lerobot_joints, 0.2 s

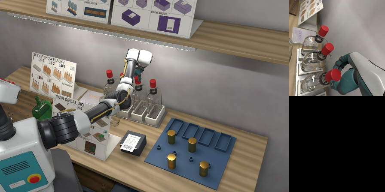R joints 51 52 48 53 -78 -36, 504 -653 306, 0 0 -100, 100 6 0, 28, tips 15 25 124, 24 68 125, 7 68 125, -10 40 60, -21 40 55. Torso joints 450. Base. Camera -814 -246 1328, 72 -24 -65, -38 -92 -8
{"j1.pos": 50.6, "j2.pos": 51.7, "j3.pos": 48.2, "j4.pos": 53.1, "j5.pos": -78.1, "j6.pos": -35.7, "grip.pos": 29, "thumb_x.pos": 15.3, "thumb_y.pos": 25.5, "thumb_z.pos": 124.1, "index_x.pos": 24.1, "index_y.pos": 68.4, "index_z.pos": 125.2, "middle_x.pos": 6.5, "middle_y.pos": 68.4, "middle_z.pos": 124.8, "ring_x.pos": -9.8, "ring_y.pos": 39.9, "ring_z.pos": 59.8, "little_x.pos": -21.3, "little_y.pos": 39.9, "little_z.pos": 54.8, "t1.pos": 450.2, "forward.pos": 0.0, "left.pos": 0.0, "turn_left.pos": 0.0}

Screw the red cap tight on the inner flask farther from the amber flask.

{"j1.pos": 41.7, "j2.pos": 52.9, "j3.pos": 58.6, "j4.pos": 50.0, "j5.pos": -74.2, "j6.pos": -17.2, "grip.pos": 13, "thumb_x.pos": 17.3, "thumb_y.pos": 49.5, "thumb_z.pos": 117.1, "index_x.pos": 22.1, "index_y.pos": 56.4, "index_z.pos": 122.2, "middle_x.pos": 5.5, "middle_y.pos": 57.4, "middle_z.pos": 120.8, "ring_x.pos": -9.8, "ring_y.pos": 40.9, "ring_z.pos": 56.8, "little_x.pos": -21.0, "little_y.pos": 40.1, "little_z.pos": 53.4, "t1.pos": 450.1, "forward.pos": 0.0, "left.pos": -0.1, "turn_left.pos": 0.0}
